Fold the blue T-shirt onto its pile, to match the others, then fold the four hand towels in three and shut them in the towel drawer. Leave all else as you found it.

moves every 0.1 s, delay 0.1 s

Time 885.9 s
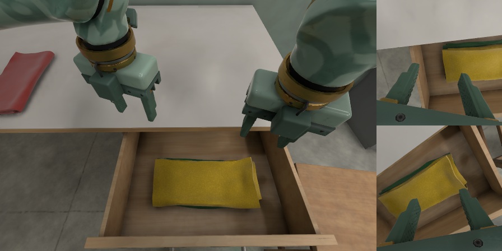C555 R529567293500600510594503467057e600502282 L470568306500600505594502467057e398523294 E500554

B500514500
B500525500
B500534501
B500543501
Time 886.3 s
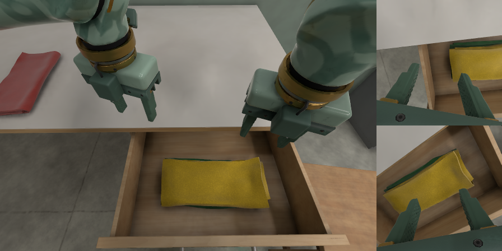C555 R529567293500600510594503467057e602502282 L470568306500600505594502467057e400523294 E500554

B500550500
B500556500
B499562501
B499565501
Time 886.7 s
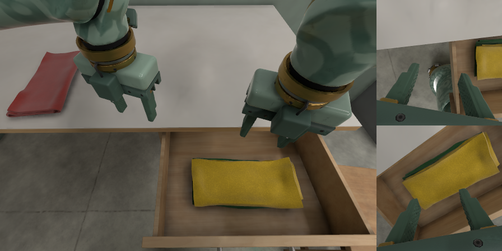C555 R529567293500600510594503467057e600502282 L470568306500600505594502467057e398523294 E500554

B500566501
B500565501
B500564500
B500560500
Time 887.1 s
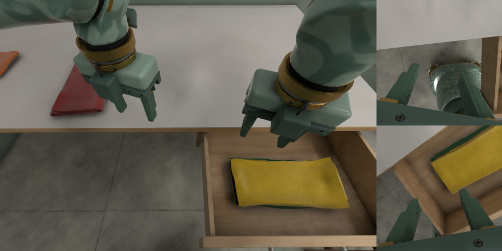C555 R529567293500600510594503467057e604502282 L470568306500600505594502467057e402523294 E500554

B499555501
B499548501
B500539500
B500530500
